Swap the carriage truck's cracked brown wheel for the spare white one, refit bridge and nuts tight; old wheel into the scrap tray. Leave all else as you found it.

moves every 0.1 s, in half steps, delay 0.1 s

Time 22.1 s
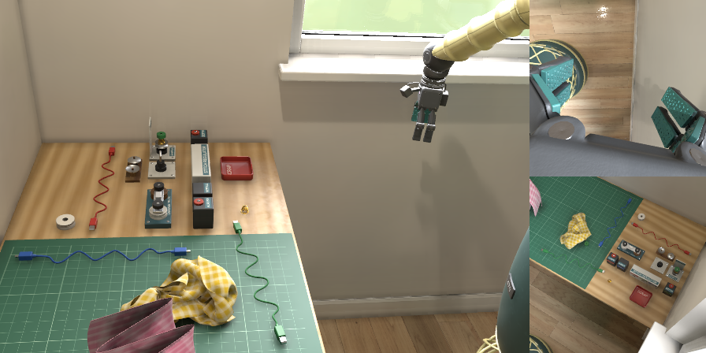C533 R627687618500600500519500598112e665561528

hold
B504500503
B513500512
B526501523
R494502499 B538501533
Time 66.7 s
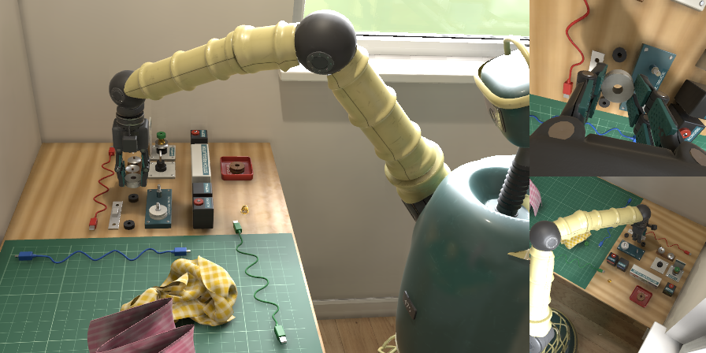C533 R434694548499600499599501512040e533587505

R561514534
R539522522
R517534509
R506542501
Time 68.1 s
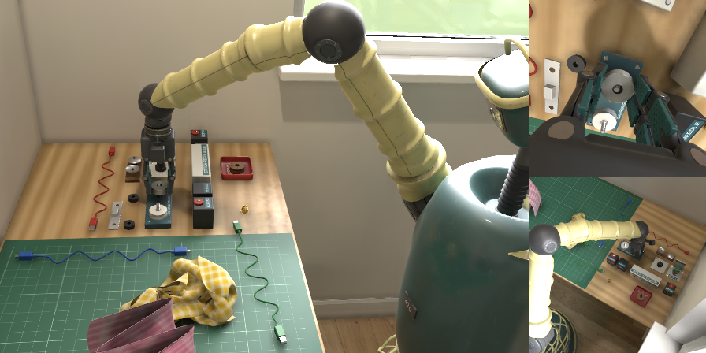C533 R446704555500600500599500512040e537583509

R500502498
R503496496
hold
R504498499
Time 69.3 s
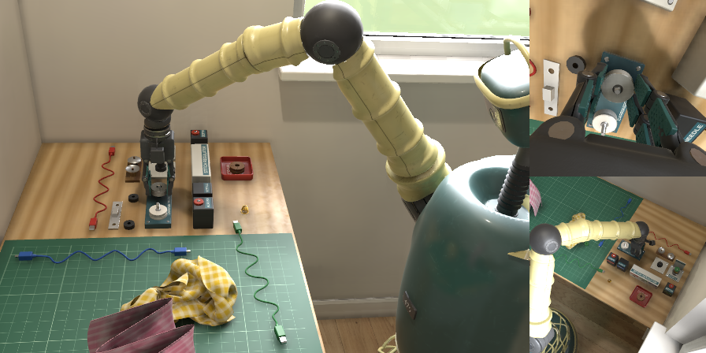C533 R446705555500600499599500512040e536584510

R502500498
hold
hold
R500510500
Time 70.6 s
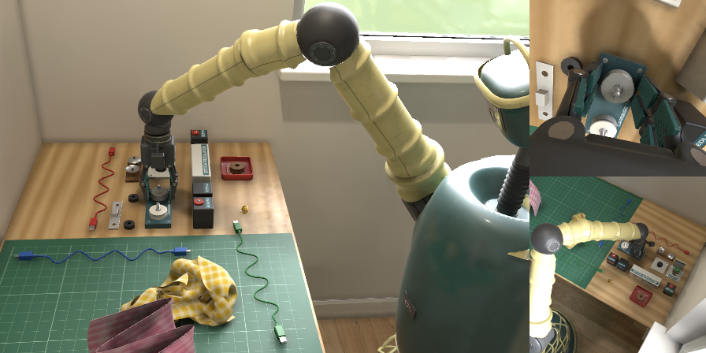C533 R446709555500600500599500512053e535585510

R500470500
R500458500e517490485
R498454498e517492485
R482456486e509496485
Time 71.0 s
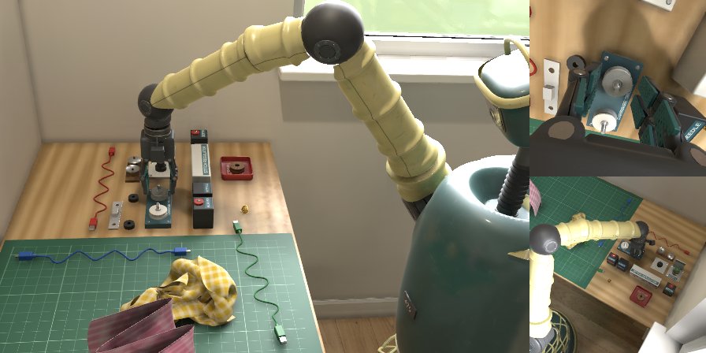C533 R446703555500600500599500512053e537583509

R466462473500500500493e497504485
R449476460e483516482
R436490453500500500488
R430500450
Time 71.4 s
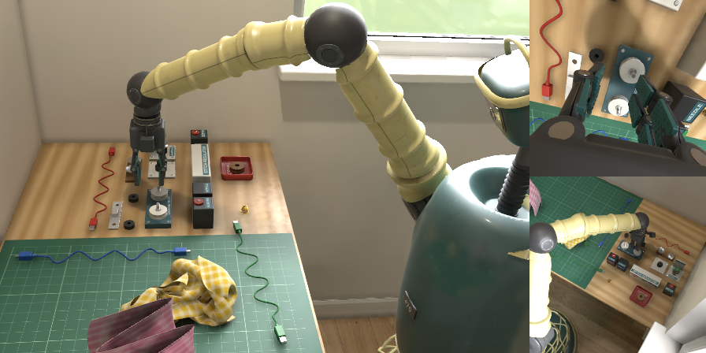C533 R440695549500600500599500512046e537584505

R432508450500502500494
R443520457
R456532465
R476534479
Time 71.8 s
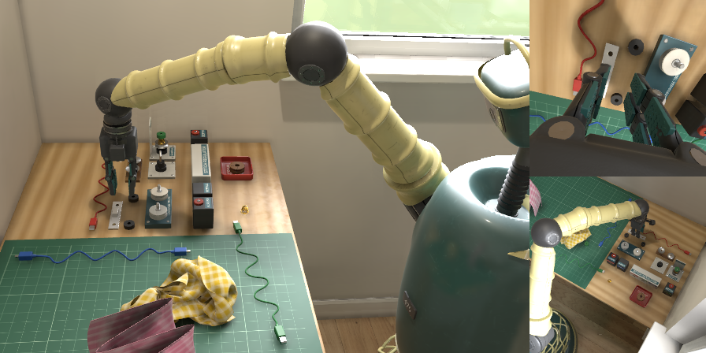C533 R425697539501600500599499511032e528592502

R489528492
R498514498
R500504500
hold
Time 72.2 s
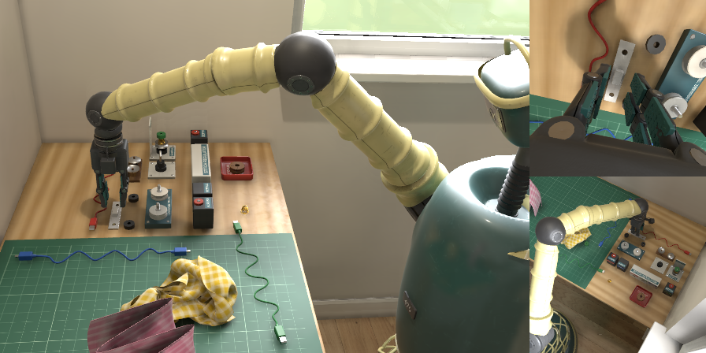C533 R422703536501600500599499511032e524596501

hold
R502514500500500500497
R502528500500500500496
R500536500
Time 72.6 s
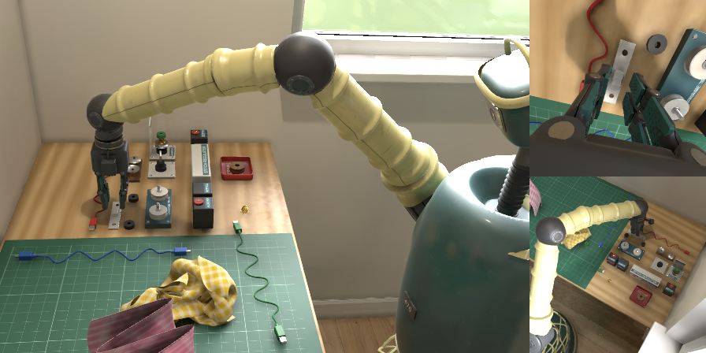C533 R422705536500600500599500511027e524596501

R500534500
R502524500
R502510500
R500502498
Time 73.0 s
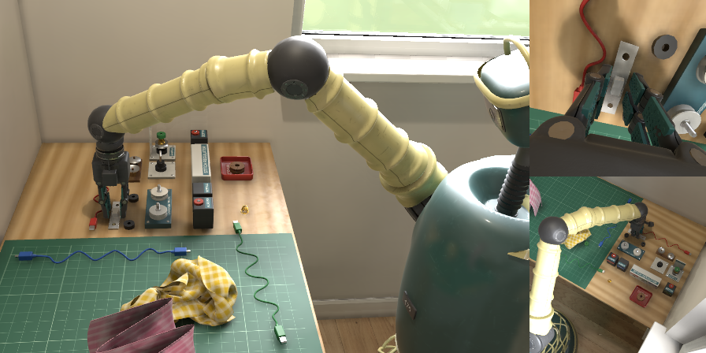C533 R422712537501600500599500511028e522599501

R500500498500500500479
hold
hold
hold
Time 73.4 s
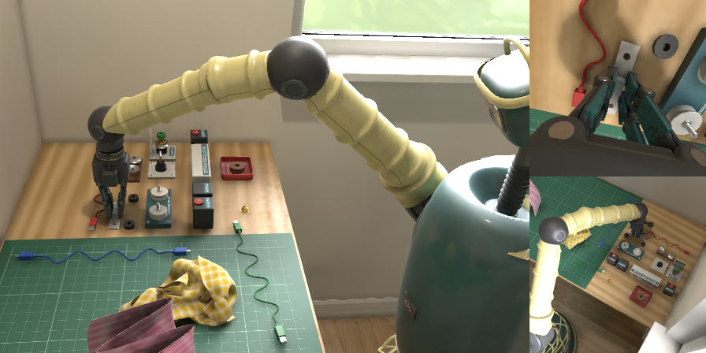C533 R422712536501600500599499511013e522599501

hold
hold
R500484500
R500468500
R502450500
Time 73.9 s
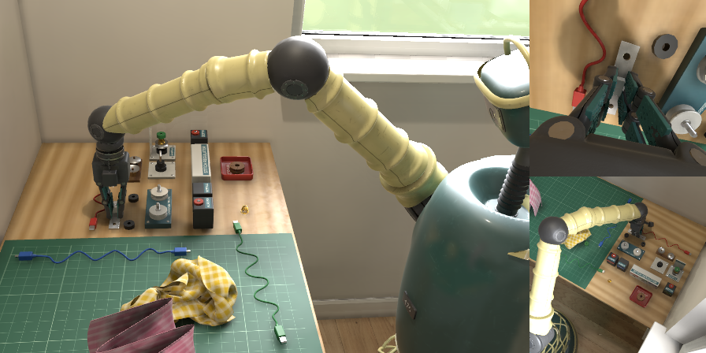C533 R422711536501600500599500511013e522598501

R506440501500498500500
R523436506
R546442515
R568462519e552458492
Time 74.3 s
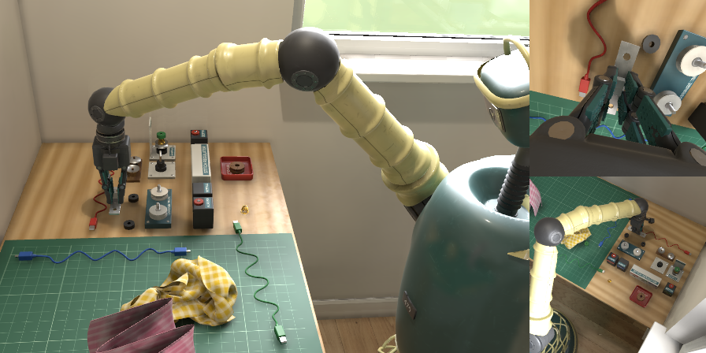C533 R424699537500600500599500512013e528593502

R577482523500500500500
R575498523
R569504521
R552510516
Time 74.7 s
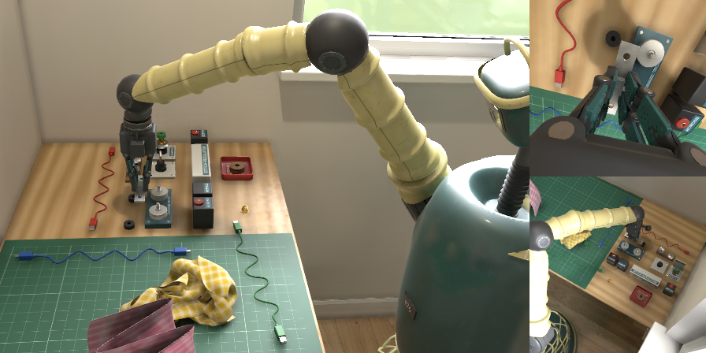C533 R439694542499600500599501512013e539584501

R535514511
R515518505
R504516501
R500514498
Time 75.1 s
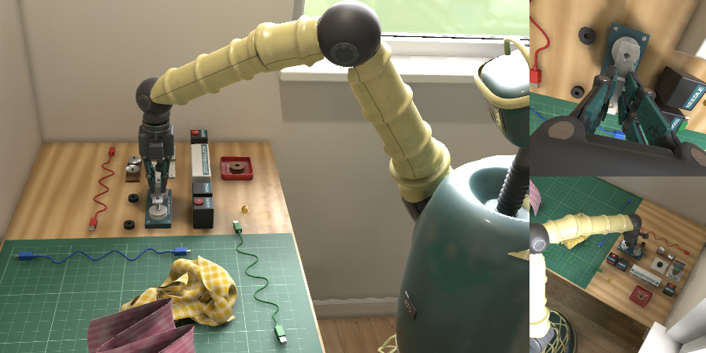C533 R447697545500600500599500512013e543581501

R500512500
R502508500
hold
hold
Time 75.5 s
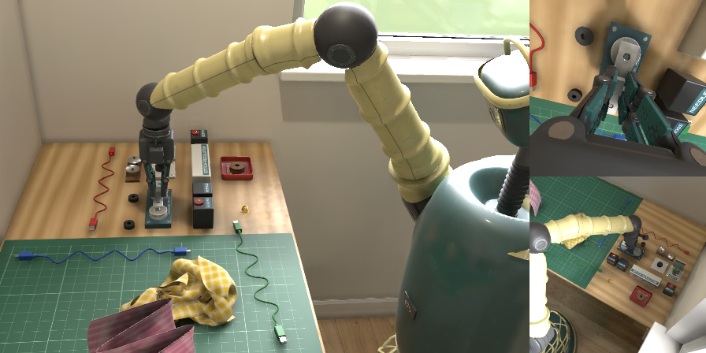C533 R448700545500600500599500512013e542582502

hold
R500504500
R500508500
R500514500
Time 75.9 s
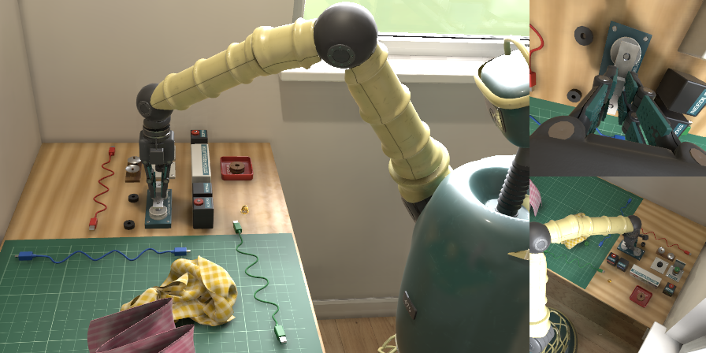C533 R448700545500600500599500512013e541582502

R500518498
R500512498
R500504500500500500511
hold
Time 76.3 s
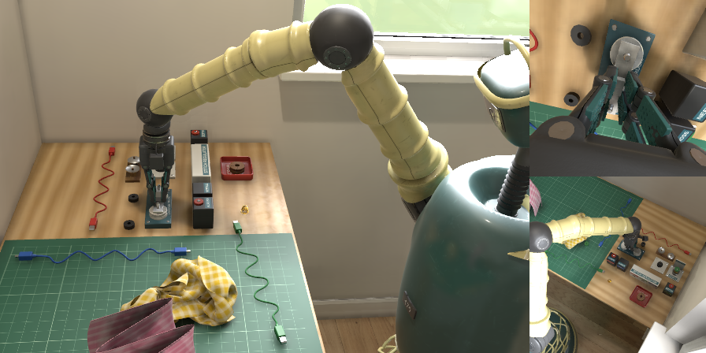C533 R447703545500600500599500512013e540583502

hold
R500500500
hold
hold
R500482500
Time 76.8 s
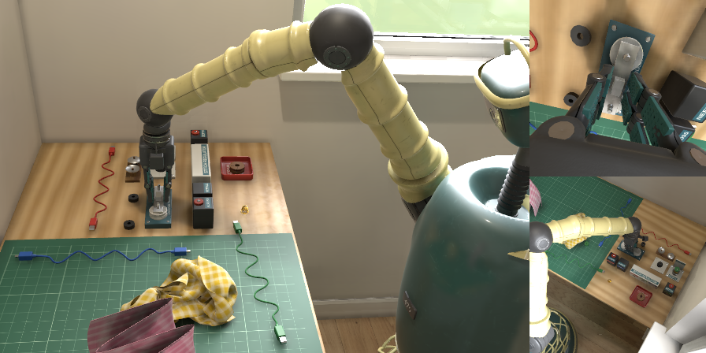C533 R448703545500600500599500512024e540583502

R498466502
R480460508
R460468519500500500508
R439486529
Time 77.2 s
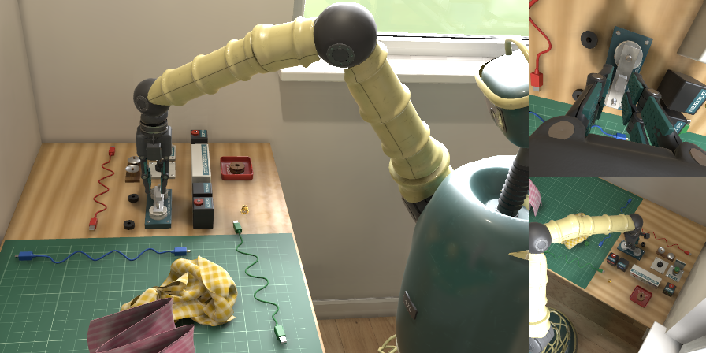C533 R445696546500600500599500512024e541582503

R430502533500500500514
R439524529
R457542520
R478542510
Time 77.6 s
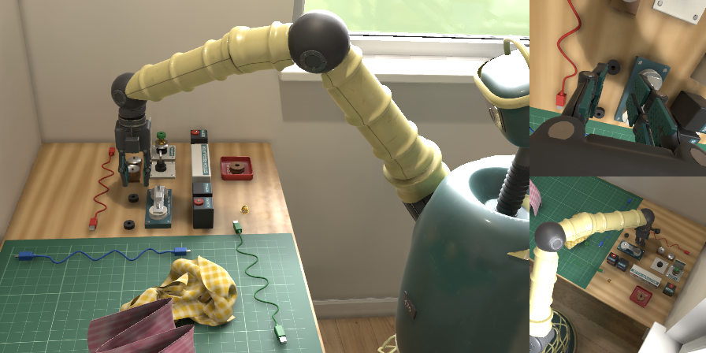C533 R432698552501600499599499512038e531588509

R493530503
R500514500
hold
hold
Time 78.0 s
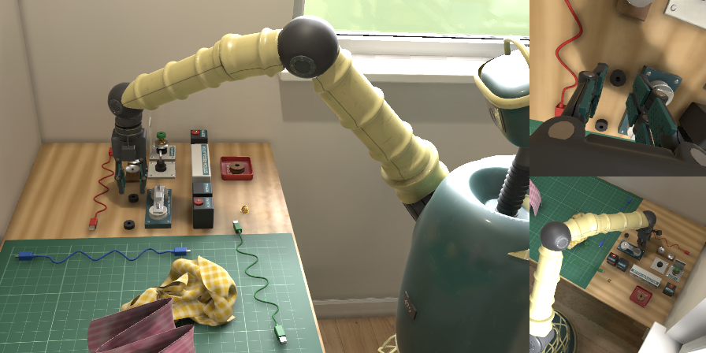C533 R429704553500600499599500512038e526592511

hold
R500514498
R500530498502500500497
R500538500
R502534500
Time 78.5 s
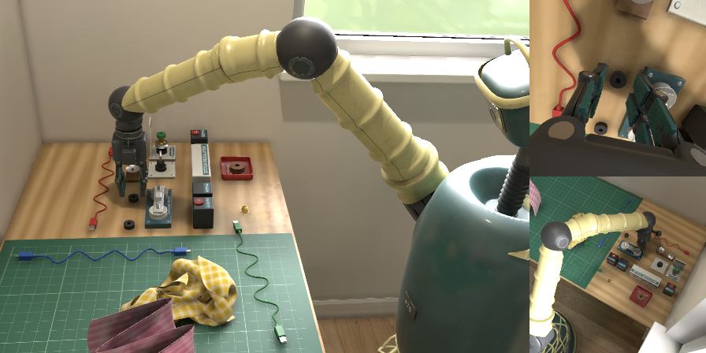C533 R429708553500600500599500512037e525593511

R502522500
R500510500
R500502498
R500500498500500500477
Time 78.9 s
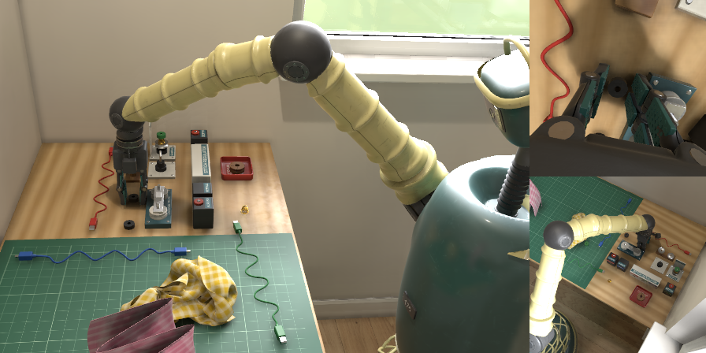C533 R429713554500600500599500512035e523595511

hold
hold
hold
hold
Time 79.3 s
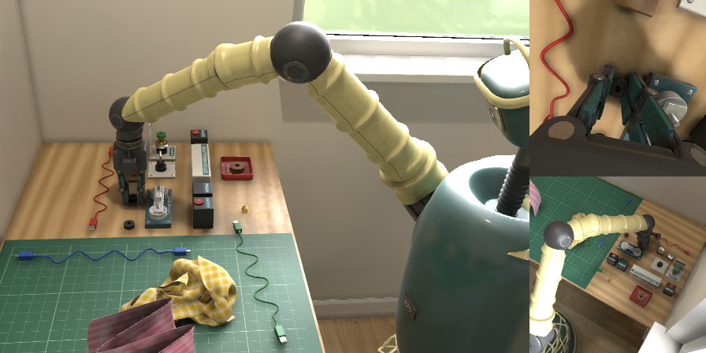C533 R429713553500600500599500512022e523595511

hold
R502484500
R502468500e511492494
R500448500500492500500e519484497
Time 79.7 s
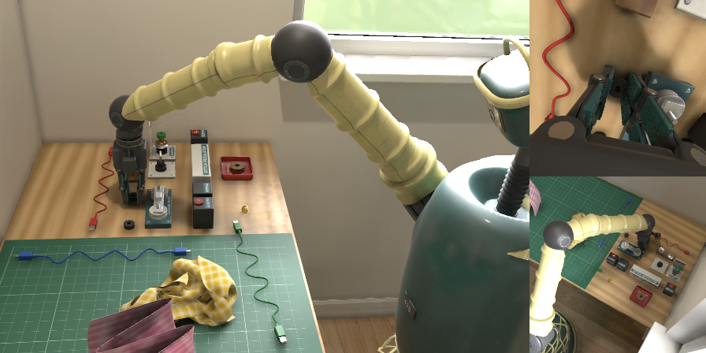C533 R429711553500600500599500512022e524594511

R502434498500484500500e526474505
R522428500500482500500e542460506
R546434503500482500500e554454504
R564462504500482500500e556454505
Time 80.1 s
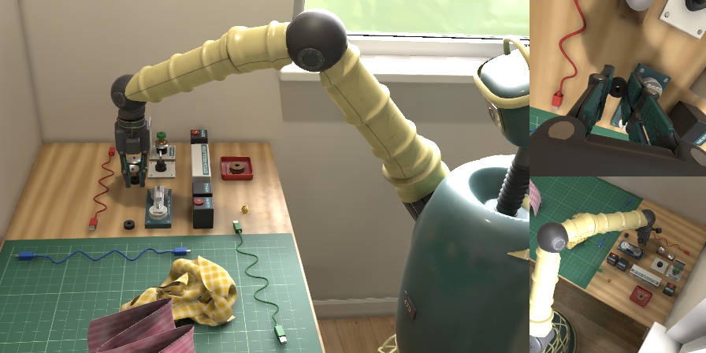C533 R433697554500600500597500523022e530588511

R571492503500482498500e550462505
R555516502500486498500e531478506
R532522502500490498500e511492506
R512522500e497500504
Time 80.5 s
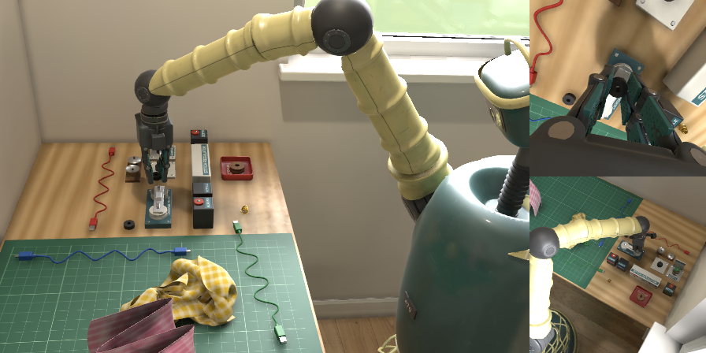C533 R445696555500600500594500534022e541580512

R504518499e493504503
R502514498e494504501
R500512500e494504501
R498508500e496502501
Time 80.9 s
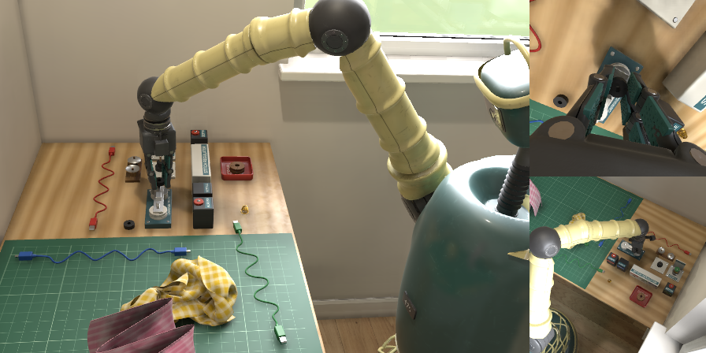C533 R447700555500600500594500535022e540581513

Re498502502
hold
hold
R502504500
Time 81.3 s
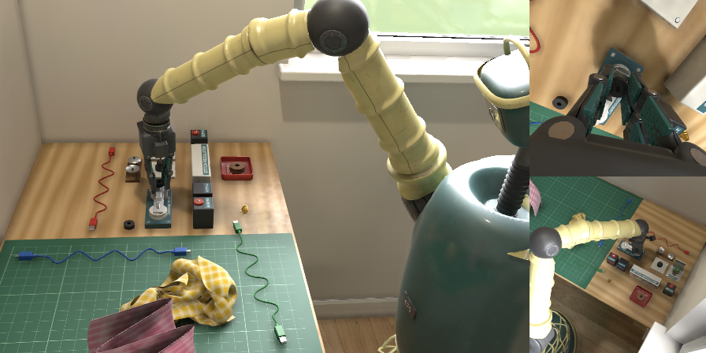C533 R446701555500600500594500535022e539581513

R502508500500502500500
R500508500500514500500
R502502500500526500500
R502500500500532500500
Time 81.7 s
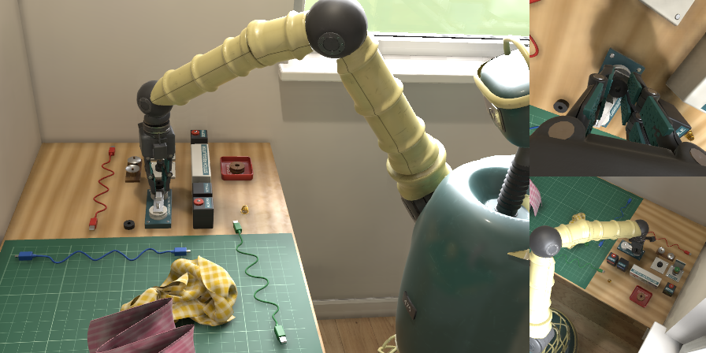C533 R446702555500600500596500528022e539582512

R502500500500530500510
R502500500500520500500
hold
hold
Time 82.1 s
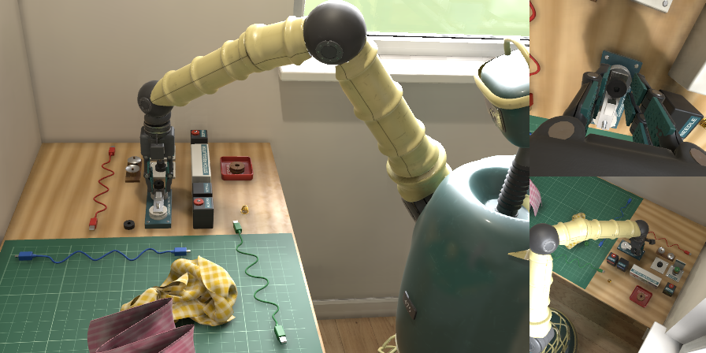C533 R446702555500600500599500511032e538583508

R502500498
R508502500
R513502505
R510502524
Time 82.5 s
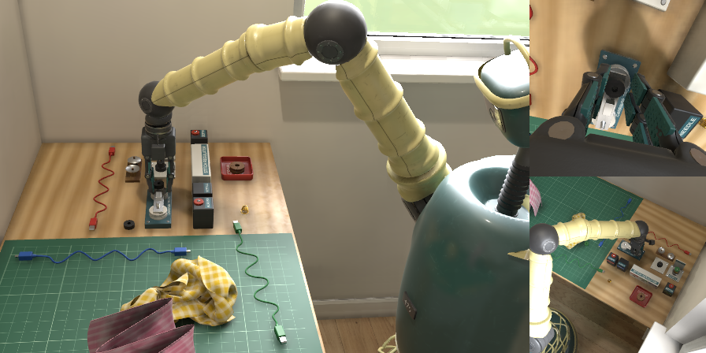C533 R447703555500600500599500511032e538583508

R502502543
R489500537
R480500508
R486500455
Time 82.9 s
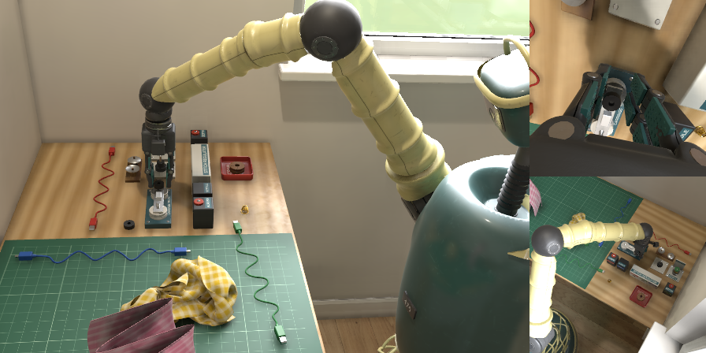C533 R445703561500600499599500511032e536583512

R504500415
R517498432e524494450
R526498483e522490482
R517500548e503492527
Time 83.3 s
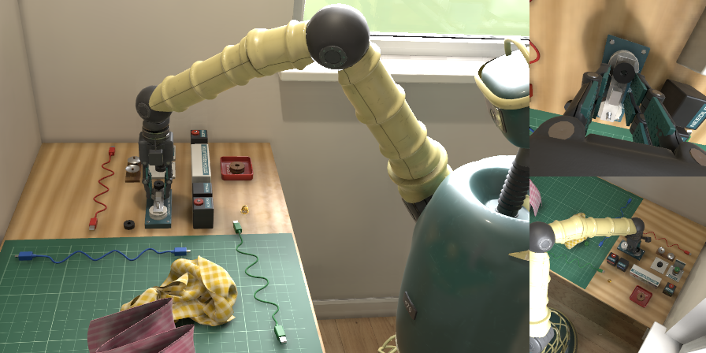C533 R447703549500600501599500511032e538584504

R500500586e483500556
R487500567e475508544
R478498518e478514510
R486496457e496508469
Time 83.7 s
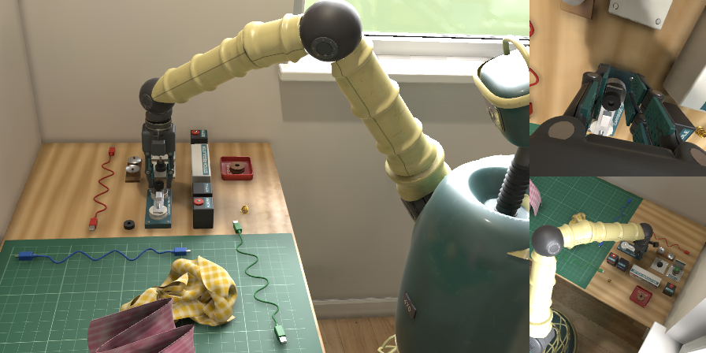C533 R445703561500600499599500511032e536583512

R504498415e517500442
R517498432e525492454
R526498481500500502500e523488486
R517498548e503490529
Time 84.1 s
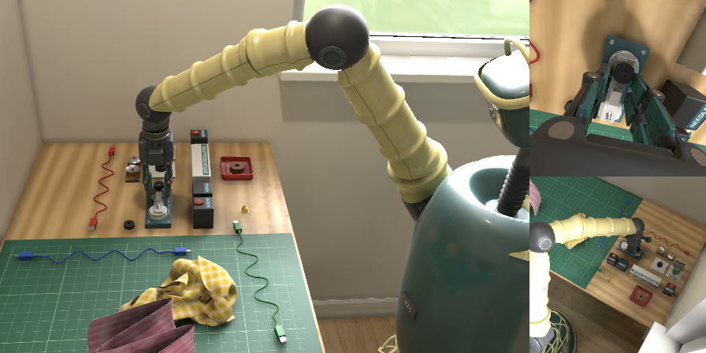C533 R447703549500600501599500511032e538584504

R500500586
R488500565
R478498518
R486498457
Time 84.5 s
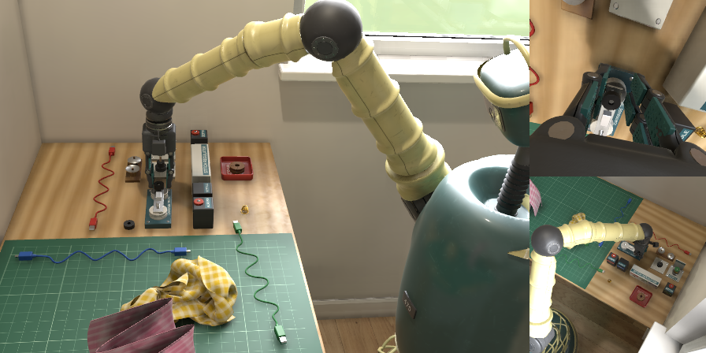C533 R446703561499600499599501511032e536583512

R504500417
R519498432
R526498481
R517500548
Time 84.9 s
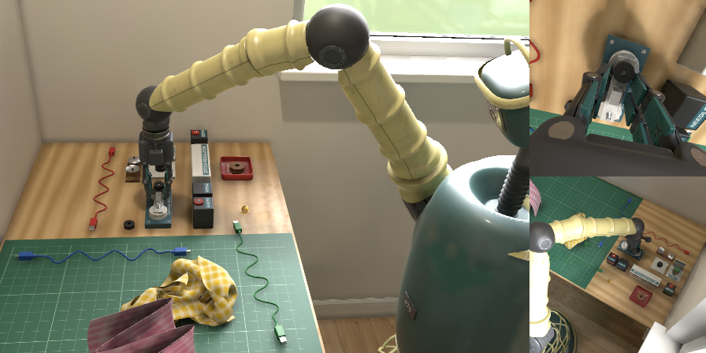C533 R447703549500600501599500512032e538583504

R500500586
R487500567
R478498520
R486498457
